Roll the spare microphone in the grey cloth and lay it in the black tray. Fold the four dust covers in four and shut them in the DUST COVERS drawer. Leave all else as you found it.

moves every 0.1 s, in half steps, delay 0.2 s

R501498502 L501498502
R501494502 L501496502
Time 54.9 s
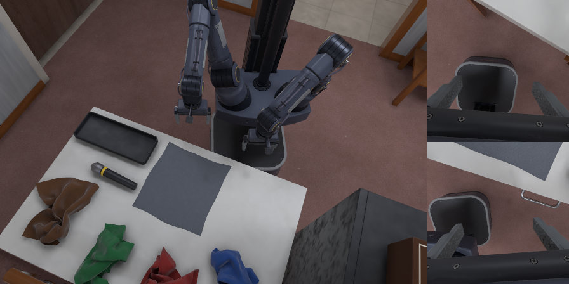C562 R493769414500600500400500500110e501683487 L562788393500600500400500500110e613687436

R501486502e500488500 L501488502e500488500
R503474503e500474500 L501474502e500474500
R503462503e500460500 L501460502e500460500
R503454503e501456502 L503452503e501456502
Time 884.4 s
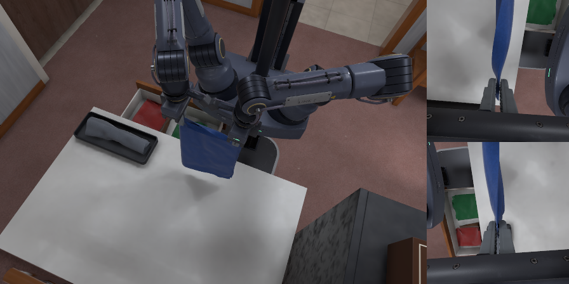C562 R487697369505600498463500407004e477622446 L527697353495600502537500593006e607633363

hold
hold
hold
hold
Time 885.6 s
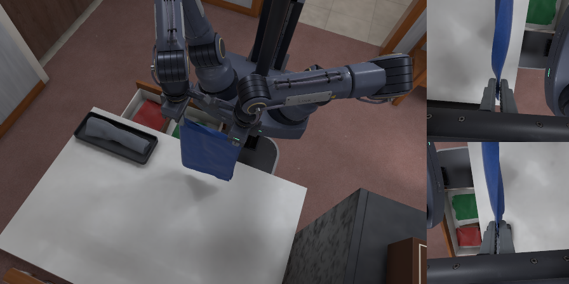C562 R487697369505600498463500407004e477622446 L527697353495600502537500593006e607633363

B499498500
B495491500
B488480500
R498498507500500500500 L498498507 B480469500
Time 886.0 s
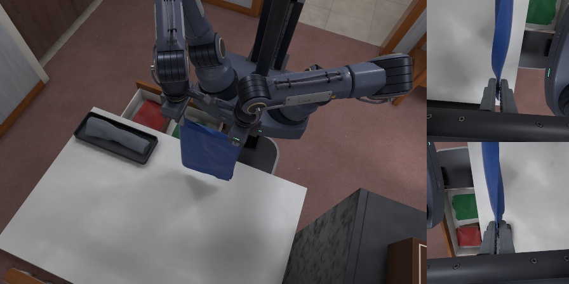C562 R487697369505600498463500407004e476622447 L527697353495600502537500593006e607633364

B474459500
R497498508 B470452500
B467445500
B464442500
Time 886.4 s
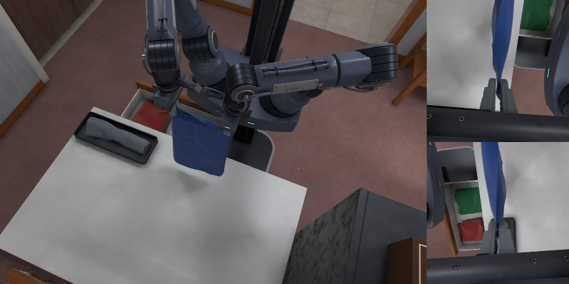C562 R478696382505600499463500407004e465622462 L518697366495600502537500593006e596633379

B464442500
B464443500
B466446500
B470451500
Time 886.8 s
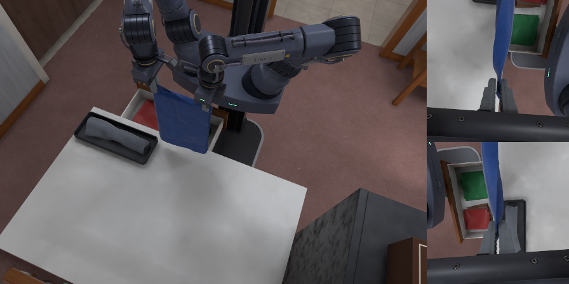C562 R461696404505600498463500407004e448622484 L501697388495600502537500593006e579633401

B475459500
B480468500
B487479500
hold
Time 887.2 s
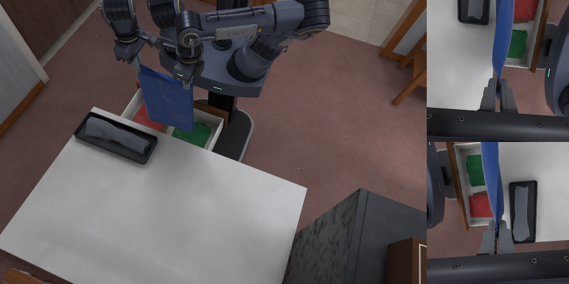C562 R447697422505600498463500407004e436622500 L487697406495600502537500593006e567633417

hold
hold
hold
hold
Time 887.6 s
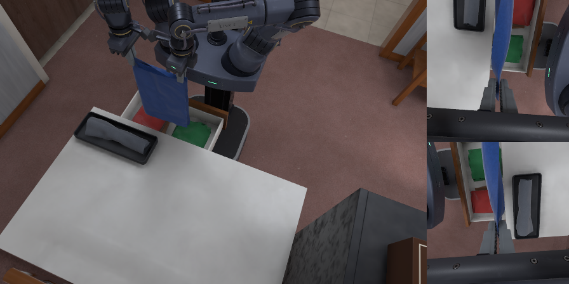C562 R445697424505600499463501407004e434622502 L485697408495600502537500593006e565633419

hold
hold
hold
hold
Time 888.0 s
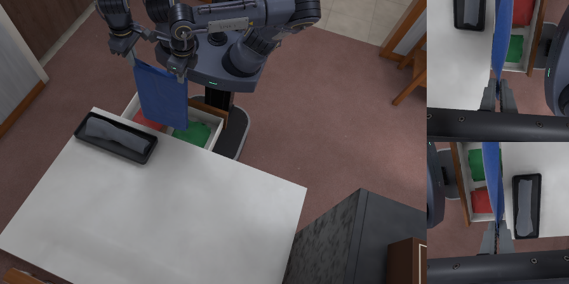C562 R445697425505600498463500407004e434622502 L485697409495600502537500593006e565633419

hold
hold
hold
hold
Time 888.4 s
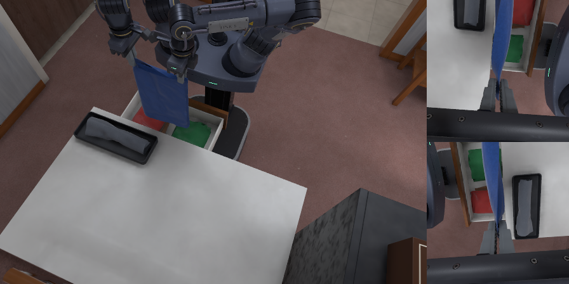C562 R445697425505600499463501407004e434622502 L485697409495600502537500593006e565633419

hold
hold
hold
hold
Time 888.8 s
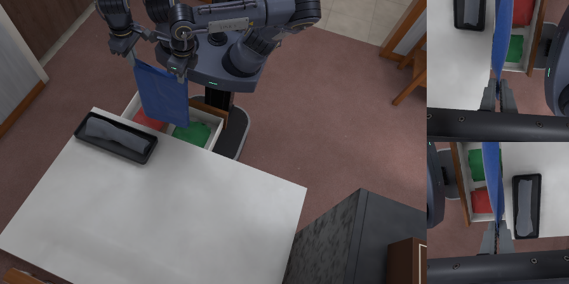C562 R445697425505600499463501407004e434622502 L485697409495600502537500593006e565633419

hold
hold
hold
hold
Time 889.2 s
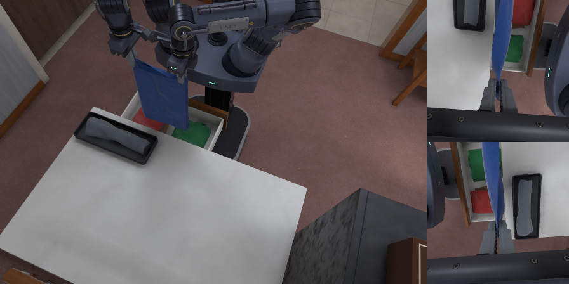C562 R445697425505600499463501407004e434622502 L485697409495600502537500593006e565633419

hold
hold
hold
R528514521504500499500 L527512520504500499500
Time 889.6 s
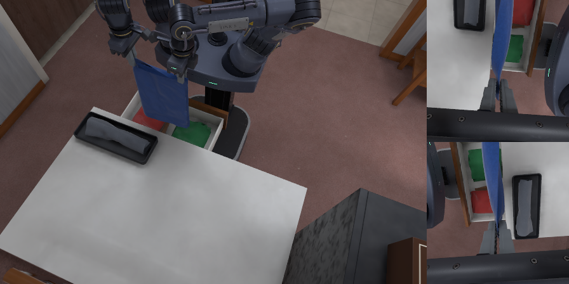C562 R445697425505600499463501407004e434622502 L485697409495600502537500593006e565633419

R554530539507500497500 L553528537507500497500
R566538549507500497500 L566536548509500496500
R563540546507500497500 L563538546509502496500
R555542543509500496500 L555540541509502496500
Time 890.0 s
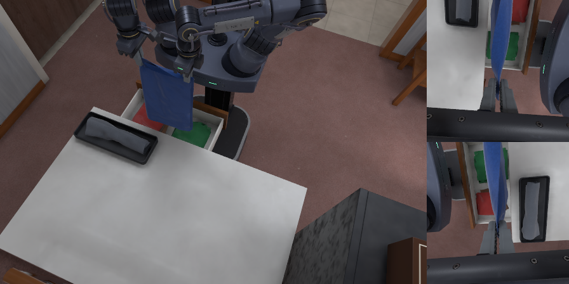C562 R453702431506600502463504407004e435622503 L493702415497600506537496593006e572631424

R550546541509500496500 L552544540509500496500
R547546538507500497500 L547546538507500497500
R545548538505500496500 L547548538506500498500
R544554537505500496500 L544552537506500498500
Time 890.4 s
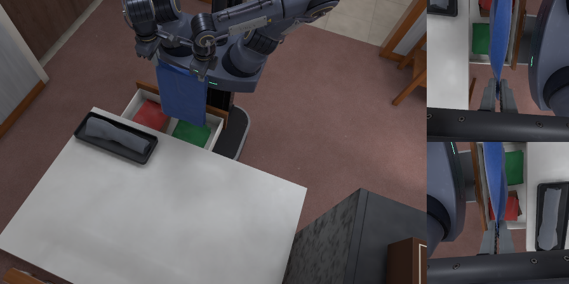C562 R464711439508599508463511408004e435622502 L504711422499599512537489592006e578629430

R539556534504500499500 L541556534506500498500
R534558532504500499500 L534558532
R524558529504500499500 L526558529504500499500
R517560528504500499500 L517560528503500497500
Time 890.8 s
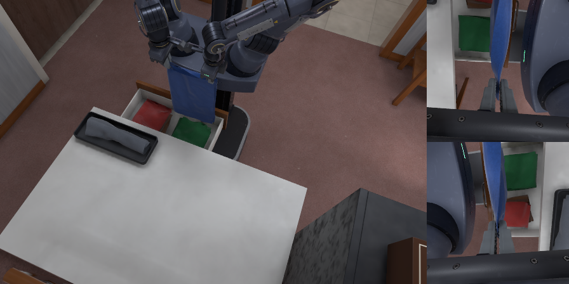C562 R472723445510599511463514408004e436622497 L512723429500599515537486592006e580629432

R511562524 L512564525e485522450
R508566521502500499500 L508566521502500499500e481526445
R506564515501500497500 L506564515
R502560506 L502560506502500499500
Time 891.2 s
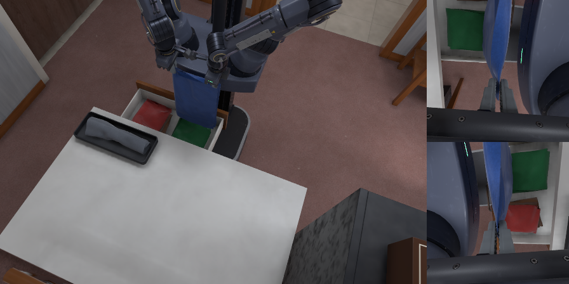C562 R475736450510599513463516408004e437623488 L515736434501598517537483592006e577632423

R496552495 L498552494
R489540478 L489540478
R486528465 L486528465
R485518461 L484518459
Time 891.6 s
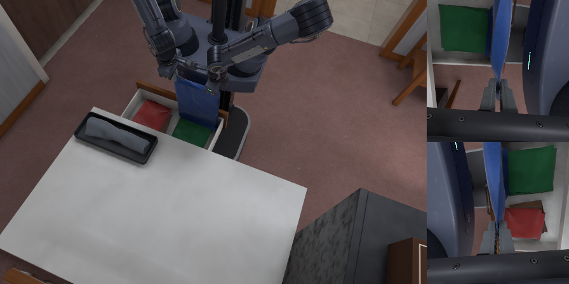C562 R474747449512598514464517408004e437626476 L514747433502598519536482591006e572638414

R486512465 L486512465
R486508469 L487508471
R487510471 L487510471
R486514469 L488514468498500501500
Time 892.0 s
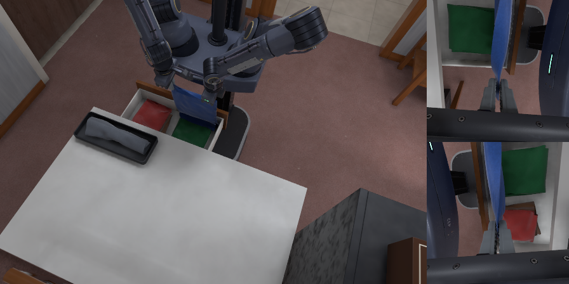C562 R471750441512598514464517408004e436629469 L511750425502598519536482591006e569642409

R485518467499500503500 L487518466
R487522466 L487520466496500501500
R487526466496500501500 L486526465
R486530465 L484530465496502501500
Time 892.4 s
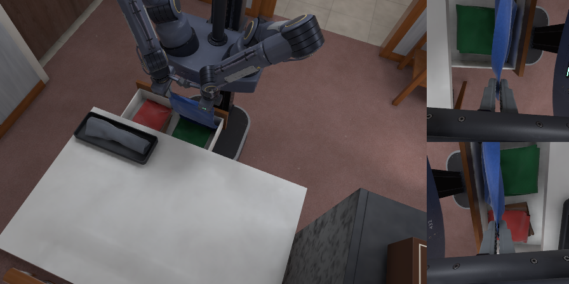C562 R468754434511599513463516408004e436632463 L508754418501598517536483592006e567646405

R484530463494500502500 L484532465494500502500
R484532465494500502500 L484532465494500502500
R488534468494500502500 L487534466494500502500
R488534470494500502500 L488534470494500502500
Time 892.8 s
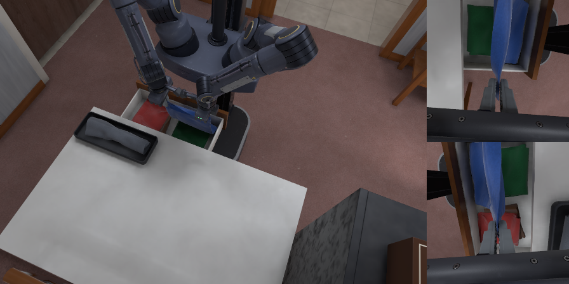C562 R465760426510599511463514408004e435637456 L505761410500599515537486592006e564651400

R488532470493500503500 L489532472493500503500e488526481
R490530474493500503500 L488530475493500503500
R491530476493500503500 L491530476493500503500
R490530480494500502500 L492528479494500502500
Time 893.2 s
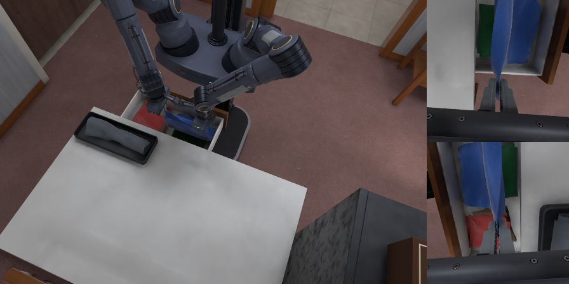C562 R463768420508599507463509407004e436642450 L503768404499599511537491592006e561656396

R491528482494500502500 L493526481494500502500
R494516490 L496516489
R499504498
R501498502498500501500 L501500502498500501500
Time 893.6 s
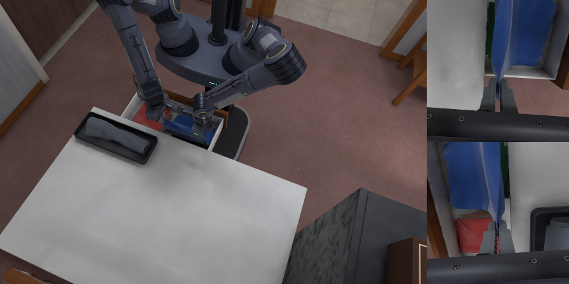C562 R461773416507600504463506407004e437646446 L501773400497600508537494593006e558659394

hold
hold
hold
hold
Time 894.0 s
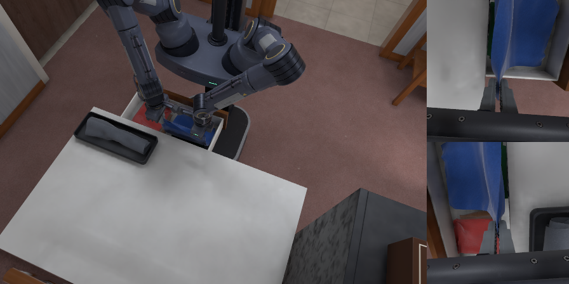C562 R461773416507600503463505407004e438645446 L501773400497600507537495593006e558659394

R498500501 L499498503
hold
L498498501
hold
hold
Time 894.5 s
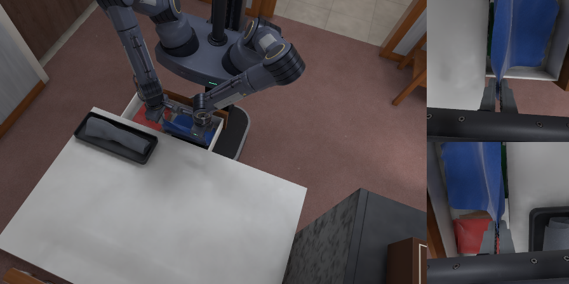C562 R461773416507600503463505407004e438645446 L501773400497600507537495593006e558659394

hold
R496512500494500502500 L496512500496500501500
R490524495491500504500 L490524497491500504500
R490536497489500504500 L490536497489500504500
R493540498487500505500 L495540498487500505500
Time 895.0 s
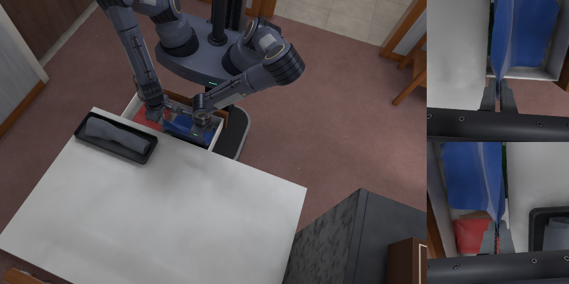C562 R460775416506600501463503407004e439646444 L500775400497600505537496593006e555660394

R500548506483500506500 L501548504483500506500
R505548513481500507500 L505548513481500507500
R509538524 L508536525
R512524532498500501500 L511524534
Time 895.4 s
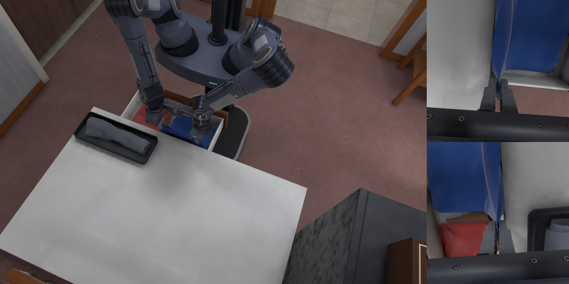C562 R459784416502600491463492407004e453650437 L499784399493600495537507592006e546661394

R513516538 L514516537502500499500
R515516544504500499500 L517516543506500498500
R517520545507500497500 L519520544507500497500
R519526544511500496500 L519526544509500496500
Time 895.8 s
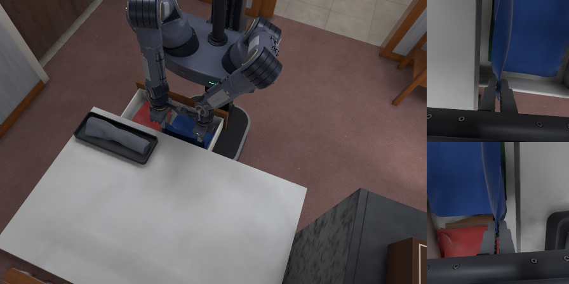C562 R462789422501599489463490408004e464653434 L502789406492599493537510592006e542664393

R517534545511500496500 L517534543511500496500
R517538545511500496500 L517538545511500496500
R517540543513500495500 L517540545513500495500
R516540541513500495500 L517540543513500495500
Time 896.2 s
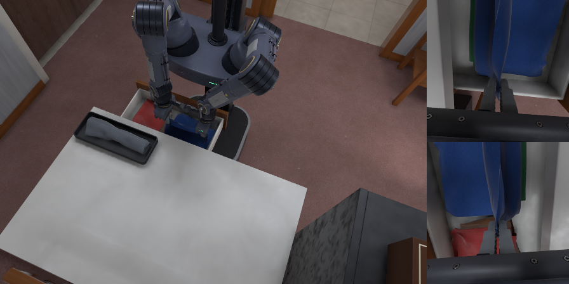C562 R465796431504600496463497407004e465660430 L505795415494600500538502593006e540671390

R515540539513500495500 L514540537513500495500
R514538535513500495500 L514538535513500495500
R512534530513500495500 L512536532513500495500
R508530527511500496500 L510532526513500495500
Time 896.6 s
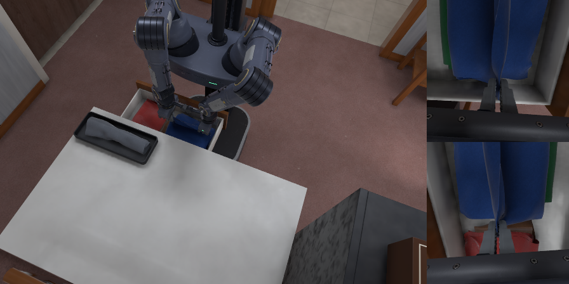C562 R469804439508600505463508407004e463669425 L509804423498600509537492592006e538680388

R509530524510500494500 L509530524511500496500
R509530524511500496500 L509528524511500496500
R509530524513500495500 L509528524510500494500
R509528522513500495500 L509528522512500493500
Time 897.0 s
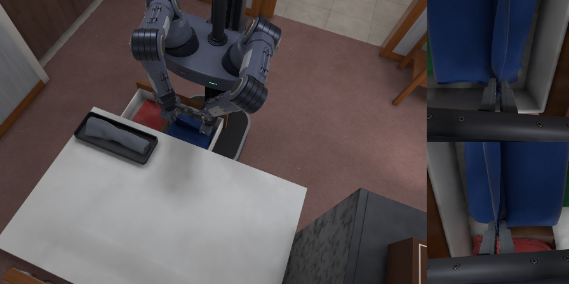C562 R470811444511598514464517408004e457677423 L511811428501598518537483591006e536687387

R506520515 L506520517
hold
R501500504500500500500
hold
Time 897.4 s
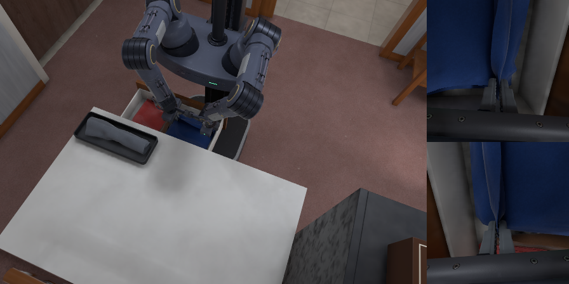C562 R472816447514597520464524410004e452683422 L512816431505597524536476590006e535692386

hold
hold
R500498500500500500505 L501498502500500500503
hold
hold
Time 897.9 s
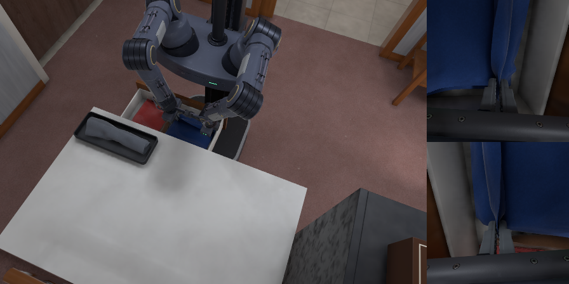C562 R472816447514597520464524410004e452683422 L512816432504597524536476590006e535692386

hold
R501500502500500500509 L501500502500500500509
hold
R501500502500500500509 L501500502500500500510
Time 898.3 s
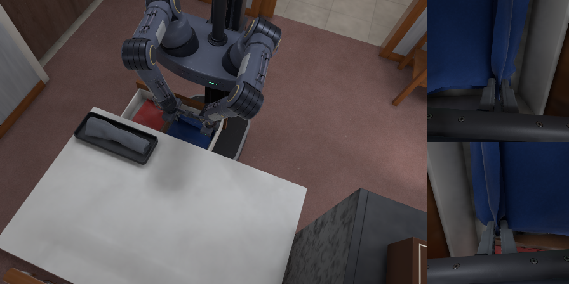C562 R472816447514597520464524410015e452683422 L512815432504597524536476590015e535692386

hold
R499498503500500500510 L501498502500500500510
hold
R501498502500500500510 L499498503500500500510
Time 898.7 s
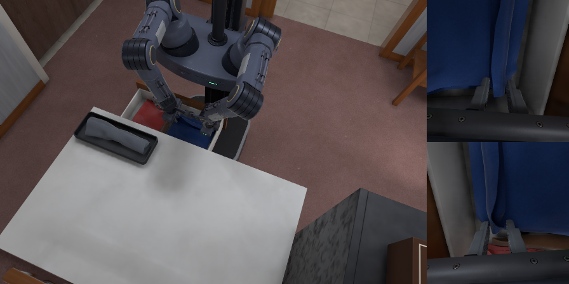C562 R472816447514597521464524410033e452683422 L512816432504597525536475590033e535692386

hold
hold
hold
hold
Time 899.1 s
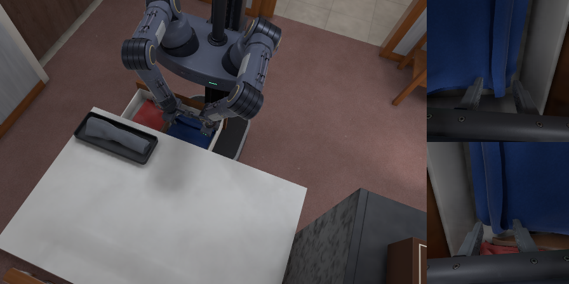C562 R472816447514597521464524410046e452683422 L512815432505597525536475590046e535692386

hold
R502498495 L495498498
R504498488500500500497 L487498494500500500497
R506498483 L484498493
R508500486500500500496 L485500495
R506502489 L488504496
R504506494 L491506499500500500496
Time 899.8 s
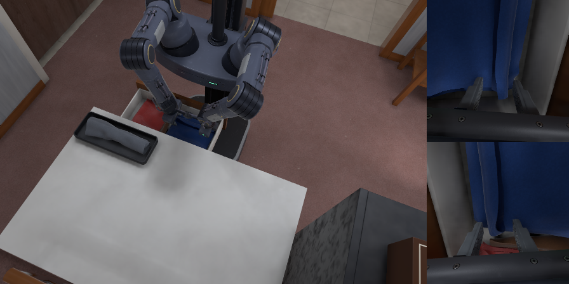C562 R473815445514597521464525410042e450682422 L510815430505597525536475590046e535692386

R504508499502500499500 L494508502502500499500
R504508500504500499495 L496508501
R503506503504500499492 L500504506504500499500
R504502509504500499495 L502500510506500498495
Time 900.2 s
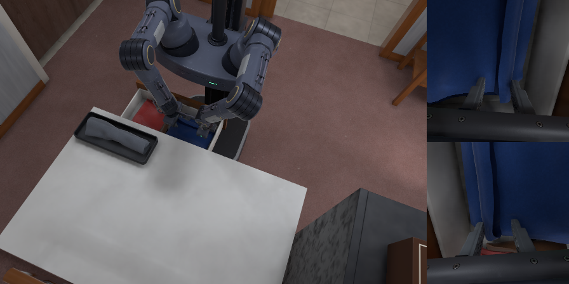C562 R474817443514597522464525410037e449685422 L508817430505597526536474590039e534694386

R505500513506500498490 L505500513506500498500
R505498513506500498497 L505500513506500498497
R505500513506500498507 L505500513506500498500
R505500513506500498504 L505500513506500498497
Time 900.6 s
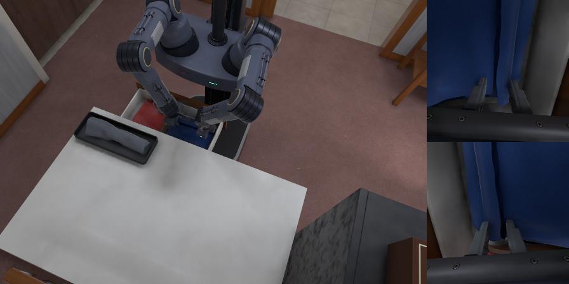C562 R475817445515596525464529411024e446686422 L508817432506596529536471589031e536696385

R505500513506500498500 L505500513506500498500
R504500511505500496494 L505500513506500498497
R505500513505500496500 L505500513
R505500513504500499497 L505498513504500499497
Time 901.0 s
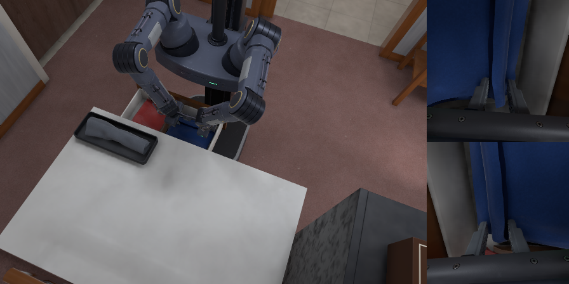C562 R475817447517594529465533412026e443688422 L509817434508594533535466587025e538698385

R506498515504500499500 L505498513506500498500
R505498513504500499500 L505500513506500498497
R504500511504500499500 L504500511504500499500
R504500509504500499495 L504500511502500499497
